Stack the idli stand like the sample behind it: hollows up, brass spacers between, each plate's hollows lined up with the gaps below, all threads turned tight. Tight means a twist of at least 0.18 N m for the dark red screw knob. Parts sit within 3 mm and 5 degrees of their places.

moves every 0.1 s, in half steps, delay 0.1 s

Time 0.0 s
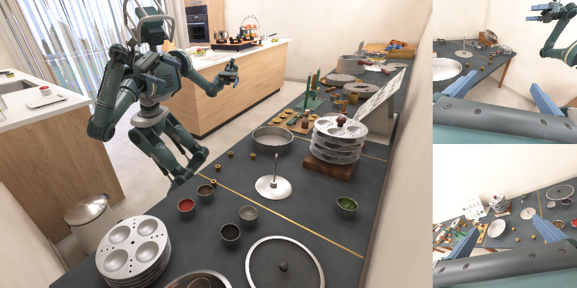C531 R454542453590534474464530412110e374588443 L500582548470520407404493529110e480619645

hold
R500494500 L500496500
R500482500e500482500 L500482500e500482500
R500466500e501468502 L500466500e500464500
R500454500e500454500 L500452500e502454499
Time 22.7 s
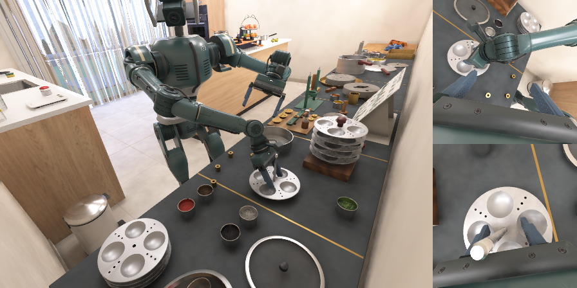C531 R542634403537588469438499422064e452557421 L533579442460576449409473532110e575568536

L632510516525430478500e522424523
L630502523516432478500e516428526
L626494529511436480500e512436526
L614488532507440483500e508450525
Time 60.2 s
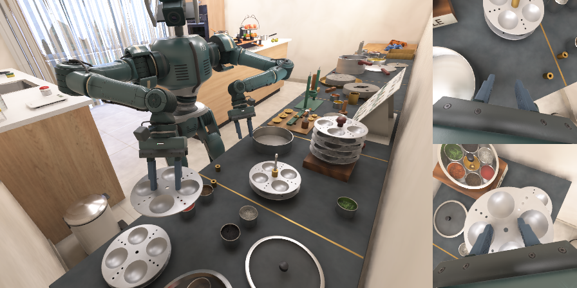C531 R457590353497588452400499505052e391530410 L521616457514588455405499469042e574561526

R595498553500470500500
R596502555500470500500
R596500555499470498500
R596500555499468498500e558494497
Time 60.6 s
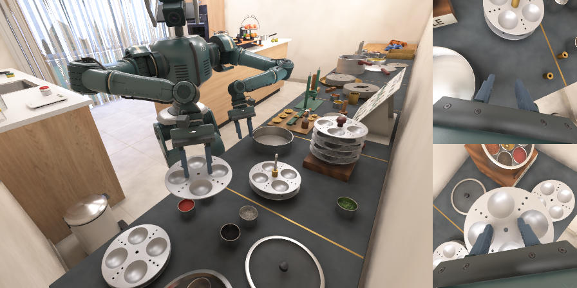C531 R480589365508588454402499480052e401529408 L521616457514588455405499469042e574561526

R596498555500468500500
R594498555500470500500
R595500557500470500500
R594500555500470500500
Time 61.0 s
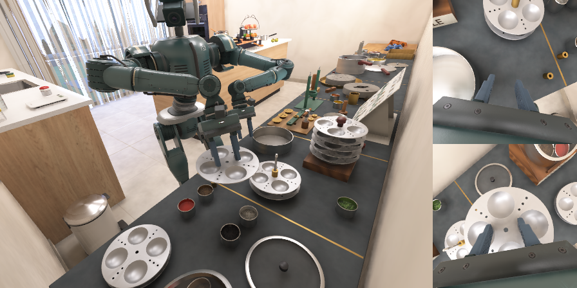C531 R501589377519588457409499458052e414529408 L521616457514588455405499469042e574561526

R596498555500468500500
R596500555501468498500e569500515
R594502555499470498500
R594504555500470500500
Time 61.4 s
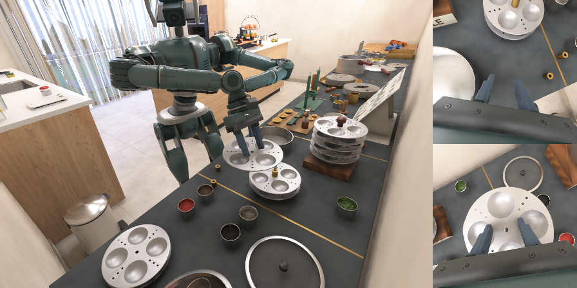C531 R521589389529588463421500439052e429530410 L521616457514588455405499469042e574561526

R592510556500470500500
R579516547499474498500
R562522538499480498500
R534528521500488500500
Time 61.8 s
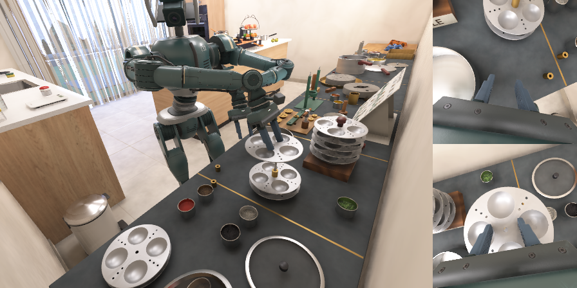C531 R539592400535588469435499424052e444533415 L521616457514588455405499469042e574561526

R511534509
R500528500
R499518498
R499508498
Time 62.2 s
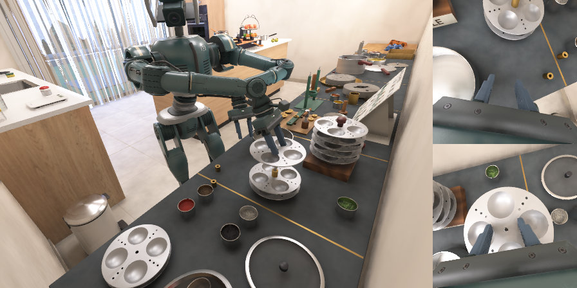C531 R542598402536588470438499422052e448537417 L521616457514588455405499469042e574561526

hold
hold
hold
R499504502
R499512504499502498500
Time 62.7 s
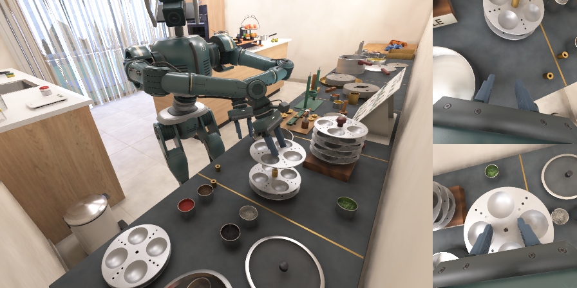C531 R542599402536588470438499422052e448537417 L521616457514588455405499469042e574561526

R499516504
R501518502
R501518502
R501518502
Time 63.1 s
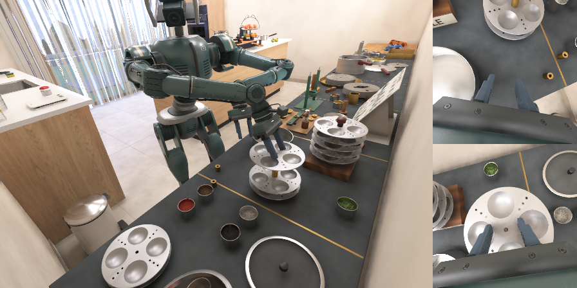C531 R542603402537588470437499422052e448539417 L521616457514588455405499469042e574561526

R500518500
R500518500
R500512500
hold
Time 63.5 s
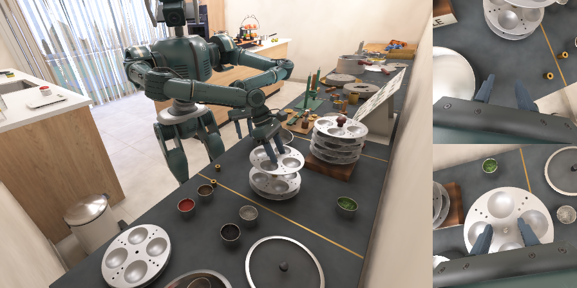C531 R542607403537588470437499422052e449541417 L521616457514588455405499469042e574561526

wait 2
R500510500
R500524500
R500546500
R500556500
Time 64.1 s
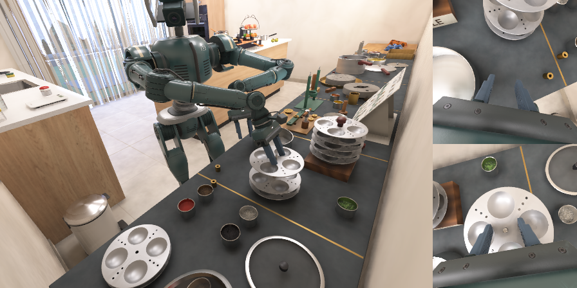C531 R542610403536588470437499422052e449543418 L521616457514588455405499469042e574561526

R501548502
R500530500
R498514501
R498504501500500500512
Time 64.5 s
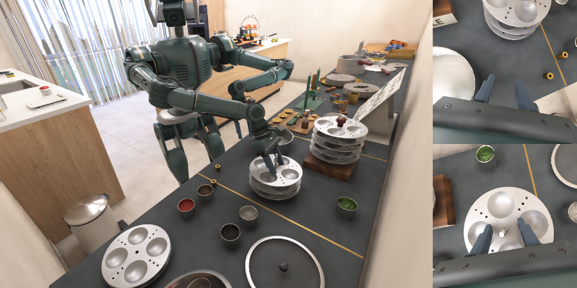C531 R542619403537588470437499422052e451548419 L521616457514588455405499469042e574561526

R500498500
hold
hold
hold
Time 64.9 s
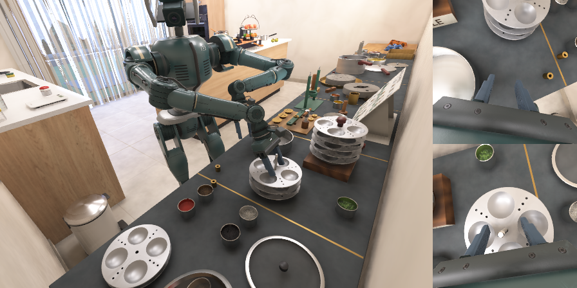C531 R542620403537588470437499422064e450549419 L521616457514588455405499469042e574561526

hold
R500492500 L493504496500504500500
R498478501 L482508489500508500500
R493456504 L464516477502516499500
R486436510e481456487 L448522468502522499500
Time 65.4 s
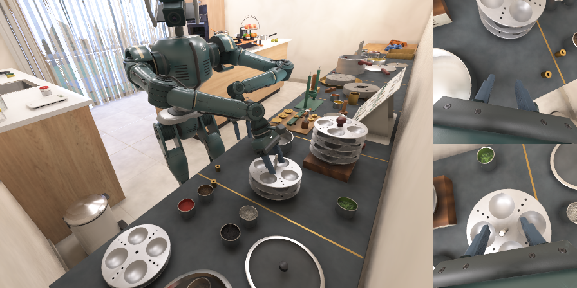C531 R542616403537588470437499422064e450547418 L518617456512588454404499473042e574562524

R480416517e473440485 L434526461502528501500
R469410516500500500512 L426528456502530501500e462510438
R448438493500506500500 L423530454504532501500
R426472464501512502500 L425530454504532501500
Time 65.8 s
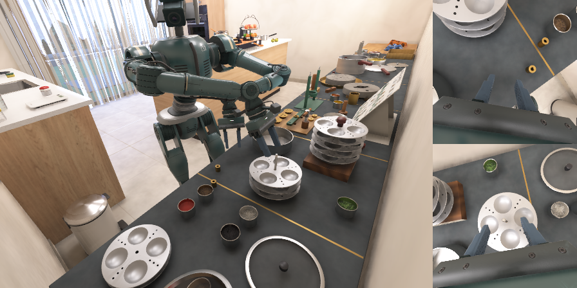C531 R537599406537588469437499422069e445536415 L504623447502589455400499493042e567565513

R410494446501514502500 L431530458502530499500
R407498442500514500500 L441524465502524499500
R405500443500516500500 L458518477502518499500
R405502443500516500500 L474510485501512502500
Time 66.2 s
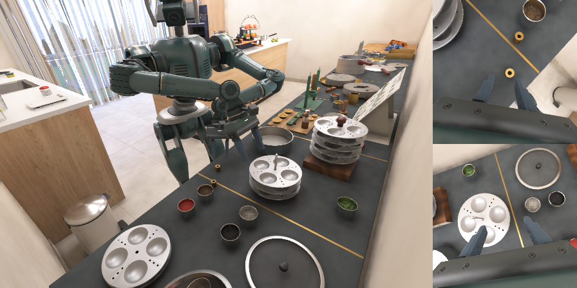C531 R520597396534588466430499428076e428533409 L491628439495590457401500512042e558568501

R405502441500514500500 L490504495
R407500442500514500500 L498500499
R405500443501516502500e421498501
R405504443501516502500e428496505
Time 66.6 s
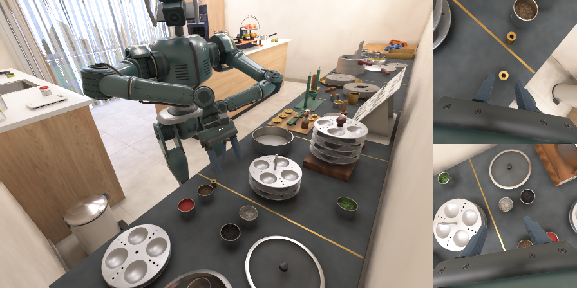C531 R497597382530588462422500438076e410533407 L488630437492590458402499517042e555568500

R410510444500514500500e431500508
R410518446500514500500 Le499492496
R413528447500514500500
R413536447500516500500
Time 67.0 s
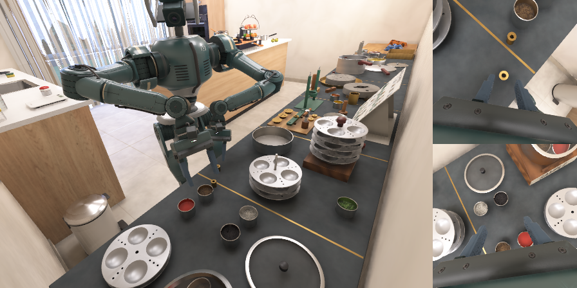C531 R477600370525588459415499447076e394533409 L488629437491590458401499517042e556568499

R415548448500516500500
R420552451501514502500
R428550457501514502500
R439542464500512500500
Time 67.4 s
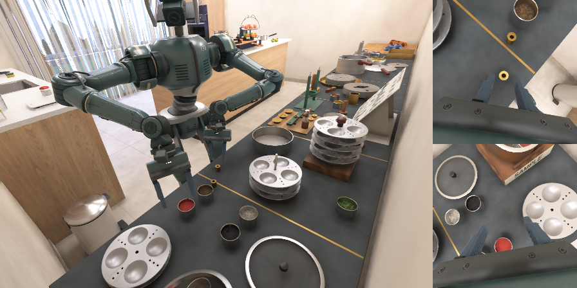C531 R460610359520588457410499456076e384538411 L488629437492590458401499517042e556567499

R456532473500508500500
R474520485500504500500
R489508493
hold
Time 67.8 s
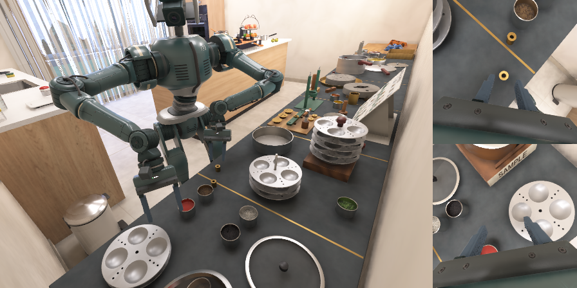C531 R451616354518588457408499461076e380541412 L488630437492590458401499517042e556567499

R500500500
hold
L499502496
L499516484499500498500
L498532473
L498540480
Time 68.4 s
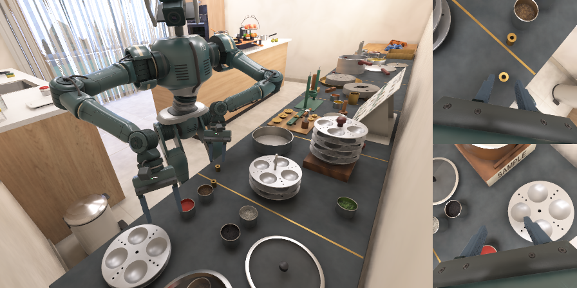C531 R451616354518588456408499461076e380541412 L488631436492590458401499517042e555568499

L500538492
L499528498
L500518500
hold
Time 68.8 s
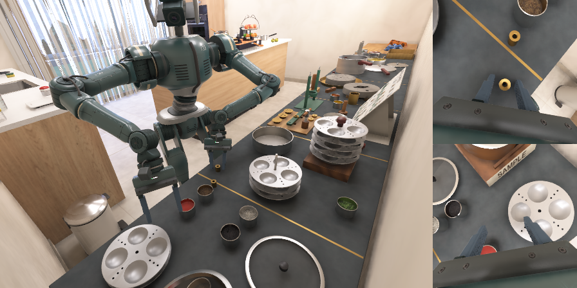C531 R451616354518588456408499461076e380541412 L488638433492590458401500517042e552572498

L500502500
hold
L500500500500500500460
L500500500500500500460
L500500500500500500460
hold
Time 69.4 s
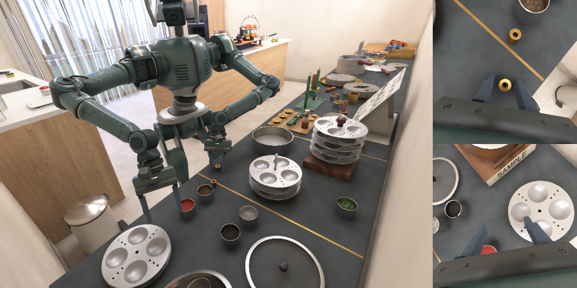C531 R451616354518588456408499461076e380541412 L488640433492590458401500517042e552573498

L500500500500500500461
hold
hold
hold
